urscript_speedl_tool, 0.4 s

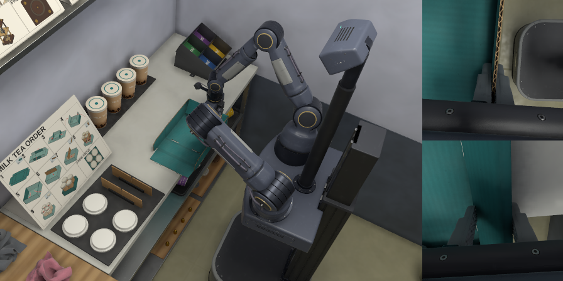R 137 1531 1389, 0 100 0, 47 0 88, 40. L 141 1544 1246, 11 97 24, 88 2 -47, 2. Base. Camera 1564, 7 77 63, 100 -9 0

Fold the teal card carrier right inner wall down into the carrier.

speedl(in_tool([0.000, 0.033, 0.020, -0.01, 0.00, 0.00]), a=5) # right
rq_move(185) # right
speedl(in_tool([0.000, 0.000, 0.000, 0.00, 0.00, 0.00]), a=5) # left
rq_move(255) # left
set_base([0.000, 0.000, 0.000])
